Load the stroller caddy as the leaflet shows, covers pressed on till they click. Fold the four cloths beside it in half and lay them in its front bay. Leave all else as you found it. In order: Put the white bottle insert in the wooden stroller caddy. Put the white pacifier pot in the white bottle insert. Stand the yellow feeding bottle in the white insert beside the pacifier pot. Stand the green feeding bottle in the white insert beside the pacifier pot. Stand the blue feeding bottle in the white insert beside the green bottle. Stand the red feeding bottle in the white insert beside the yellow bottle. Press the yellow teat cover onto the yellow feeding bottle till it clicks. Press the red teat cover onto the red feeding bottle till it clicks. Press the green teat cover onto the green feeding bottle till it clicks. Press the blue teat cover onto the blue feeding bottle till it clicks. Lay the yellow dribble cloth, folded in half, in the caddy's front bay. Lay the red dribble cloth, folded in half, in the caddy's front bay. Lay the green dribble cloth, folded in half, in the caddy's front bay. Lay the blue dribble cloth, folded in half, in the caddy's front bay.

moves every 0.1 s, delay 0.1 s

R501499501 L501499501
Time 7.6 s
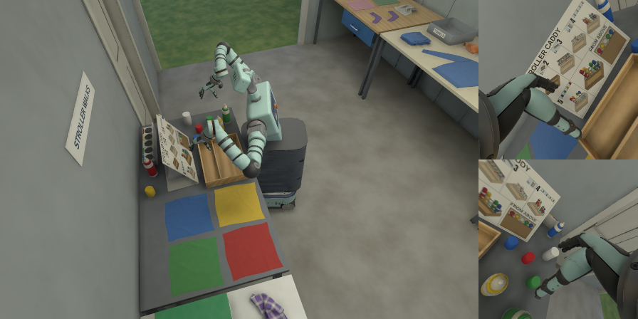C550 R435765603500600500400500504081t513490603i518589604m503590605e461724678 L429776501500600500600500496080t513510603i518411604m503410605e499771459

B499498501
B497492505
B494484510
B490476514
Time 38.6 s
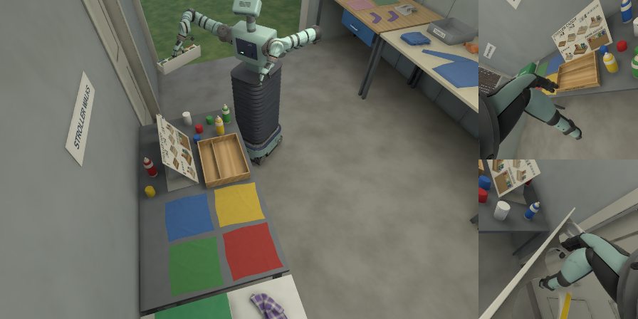C550 R378751710496600503428499431059t513503605i517580606m503570605e398716799 L523738597500600500564500577080t513510603i518411604m503410605e603698650

B485554429
B485551434
B486547438
B488543443
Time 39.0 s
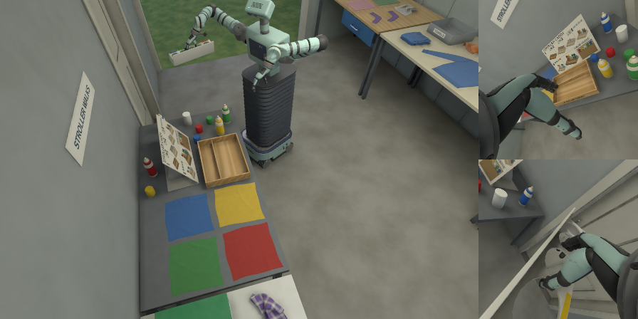C550 R401751732497600504413500451059t513503605i517580606m503570605e447716814 L514738587500600500581500559080t513510603i518411604m503410605e604698616

B489539450
R499500500 B489533457
B491528463
B493522471
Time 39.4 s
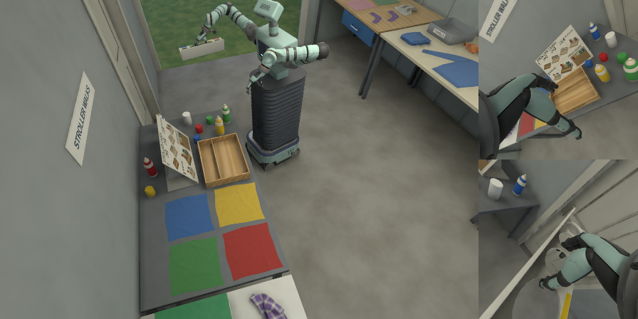C550 R417751741498600505406500465059t513503605i517580606m503570605e473716816 L507739581500600500589500546080t513510603i518411604m503410605e601698598

B495516479
Rt501543492i499475501m501486499 B497510486
B498505494
B500504499
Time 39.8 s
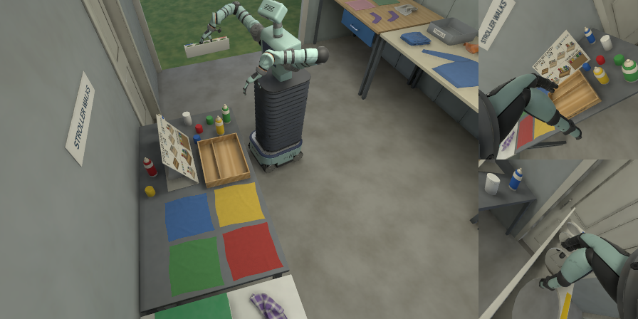C550 R424751745498600505405500470060t512503605i517581606m504571605e481716816 L504739579500600500591500541080t513510603i518411604m503410605e599698592

B502508499
B503515498
B505523497
B506529495
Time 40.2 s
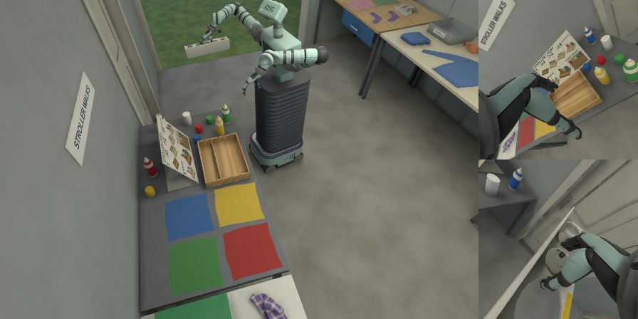C550 R425752742498600504404500471060t511503605i518581606m504571606e483716810 L504738576500600500591500540080t513510603i518411604m503410605e600698585

Rt504543492 B507535494
B508541494
B510546493
B511551492
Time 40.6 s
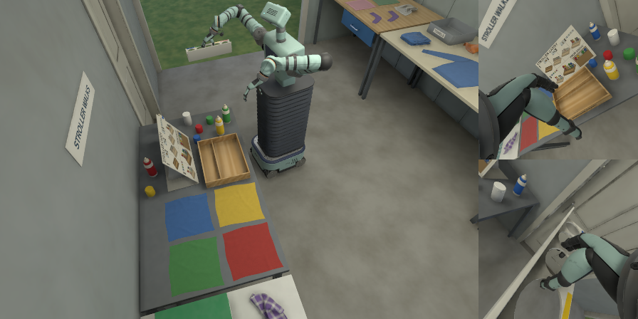C550 R429751727498600504404500472060t511503605i518581606m504571606e489716794 L506738560500600500592500539080t513510603i518411604m503410605e601698567

B511555491
Rt505543492 B512559490
B513563490
B514565490
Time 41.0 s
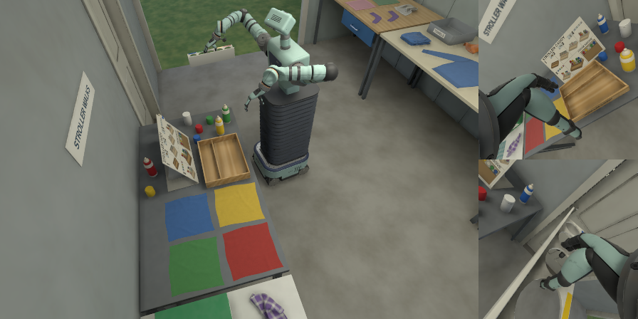C550 R436751705498600505403500475060t512503605i518581606m504571606e498716769 L507738536500600500593500536080t513510603i518411604m503410605e603698539

B515567489
B515568489
B514568489
B514569489
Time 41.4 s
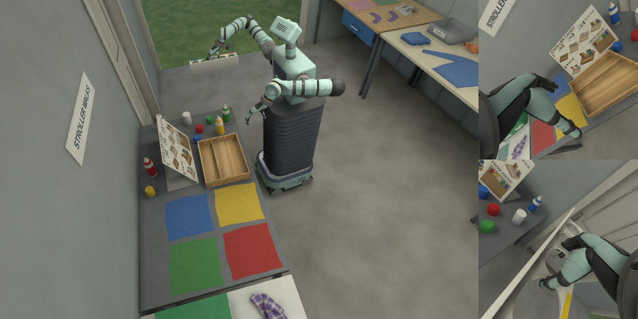C550 R441751682499600505402500478060t513503605i518581606m504571606e504716748 L508739511500600500594500533080t513510603i518411604m503410605e603698516

B514568489
B514567489
B514565490
B513562490
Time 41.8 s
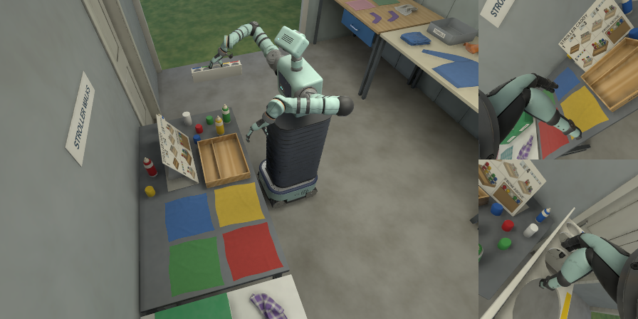C550 R447751655499600505402500481060t513503605i518581606m504571606e513716720 L508739481500600500595500530080t513510603i518411604m503410605e603698484

B512558490
B511554491
B510549492
B509545493
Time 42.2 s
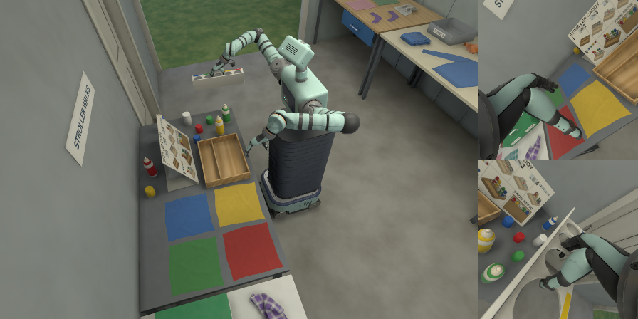C550 R452751630499600505401500485060t513503605i518581606m504571606e520716690 L507739455500600500596500527080t513510603i518411604m503410605e602698451

B508540494
B507534495
B506527496
B505521496
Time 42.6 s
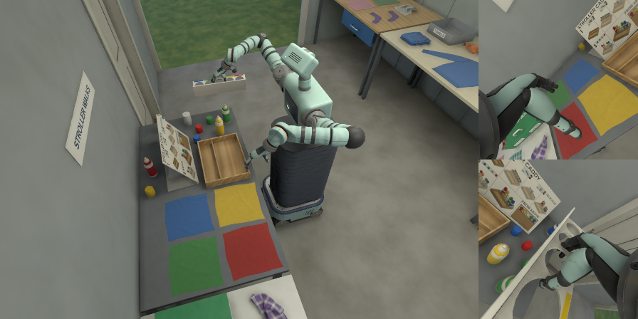C550 R454751616499600505401500486060t513503605i518581606m504571606e523716678 L506739440500600500597500525080t513510603i518411604m503410605e601698438

B503514497
Rt505543492i499475501m500485498 B501507499
B501504500
B502507500
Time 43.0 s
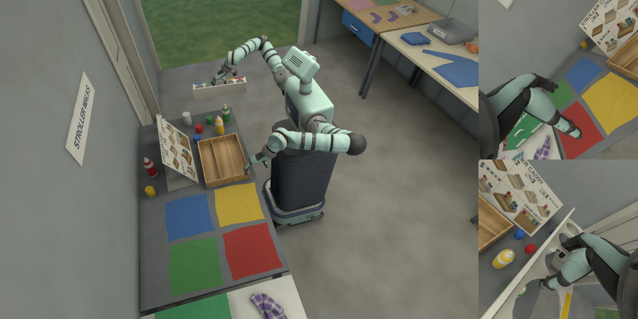C550 R454751611499600505401500487060t513503605i518581606m504571606e524716672 L505739434500600500597500525080t513510603i518411604m503410605e601698431

B503515500
B504524500
Rt501543492 B506532500
B507539499
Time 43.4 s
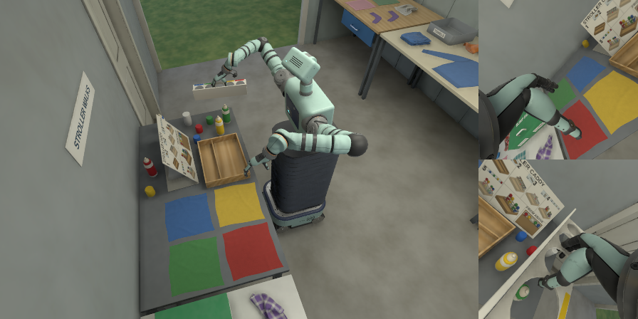C550 R455752606499600505401500487060t515503605i517581606m503571606e524716665 L505738429500600499597500524080t513510603i518411604m503410605e601698424

B508545499
B510551500
B511557500
B511561499
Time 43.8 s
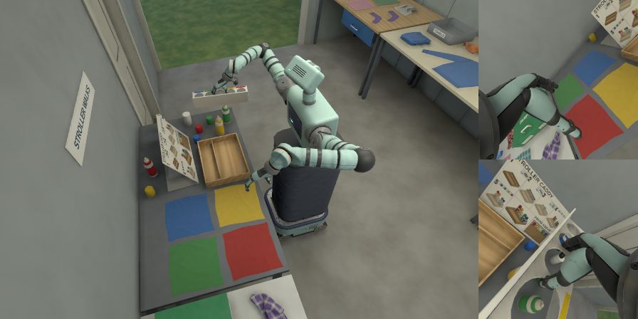C550 R456752586499600505401500487060t514503605i517581606m503571606e525716645 L507738409500600500597500524080t513510603i518411604m503410605e603698404

B512564499
B512566499
Rt501543492 B512567499
B513567499
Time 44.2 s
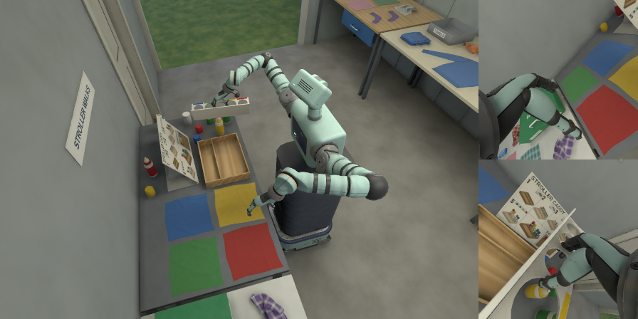C550 R459752552499600505401500488060t514503605i517581606m503571606e528716608 L508739376500600500597500524080t513510603i518411604m503410605e605698367

B513566500
B512564500
B511561499
B510557499
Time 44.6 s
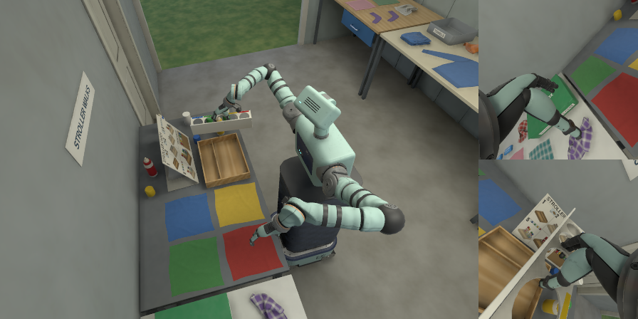C550 R460752526499600505401500488060t513503605i517581606m503571606e530716586 L510739349500600500597500524080t513510603i518411604m503410605e606698345

B510552499
B509546500
B507539500
Rt501543491 B506532499
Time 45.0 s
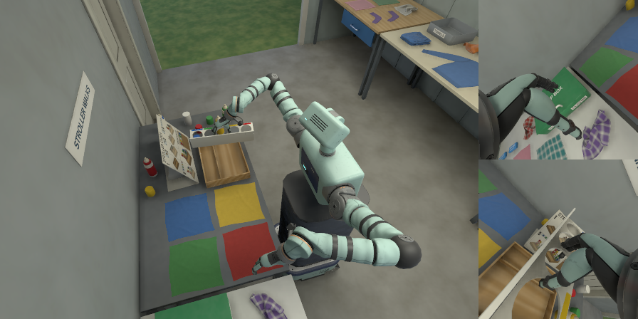C550 R462751500499600505401500488060t513503605i517581606m503571606e532716558 L511739323500600500597500524080t513510603i518411604m503410605e607698317

B505525499
B503517500
B501508500
hold
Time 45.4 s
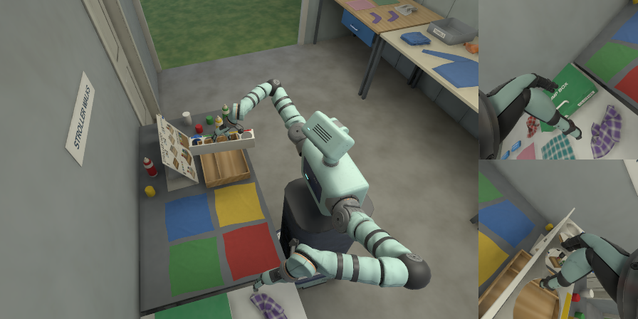C550 R463751491499600505401500488060t512503605i517581606m503571606e533716551 L512739313500600500597500524080t513510603i518411604m503410605e608698309

hold
hold
hold
hold
